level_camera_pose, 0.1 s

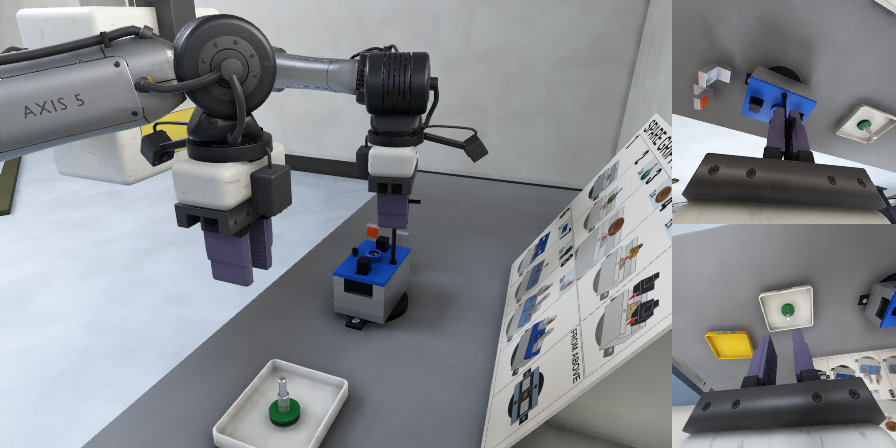R -90 206 387, 0 100 0, 40 0 92, 22. L 73 248 586, 0 100 0, -23 0 -97, 5. Base. Camera 390, -1 40 92, 100 2 0
R478551347500600500540500592022 L518562397500600500477500403005 B500500500

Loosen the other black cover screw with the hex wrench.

R477551347 L518562396500600500524500403000
